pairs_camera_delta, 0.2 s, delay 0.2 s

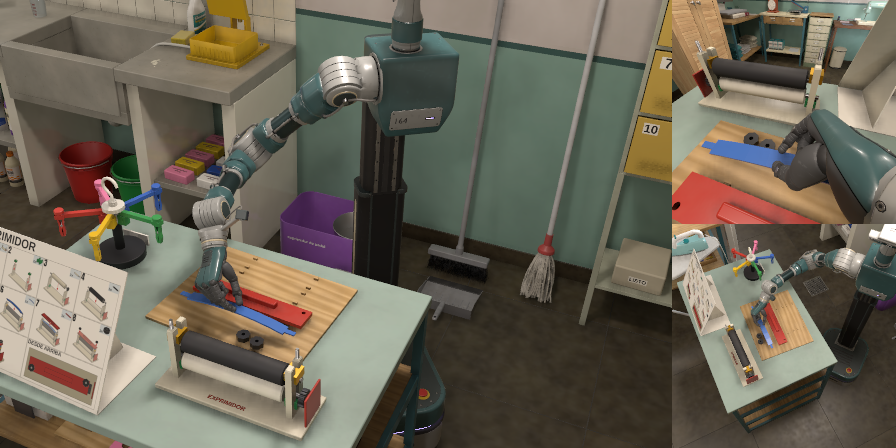R -231 184 1702, 49 84 23, -45 47 -76, 5, tips 15 32 123, 16 59 124, 7 45 63, -10 41 57, -22 41 52. Base. Camera 1171, 2 -83 -55

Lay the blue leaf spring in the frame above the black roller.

position x=+14 y=-16 z=-91 rotation rx=-3.3 ry=-1.6 rz=+0.4 grip=-5 thumb thumb_x=+2 thumb_y=+11 thumb_z=-4 index index_x=+1 index_y=-11 index_z=-4 middle middle_x=+0 middle_y=+0 middle_z=+0 ring ring_x=+0 ring_y=+2 ring_z=-1 little little_x=+0 little_y=+0 little_z=+0 | base forward=+0 left=+0 turn_left=+0.0
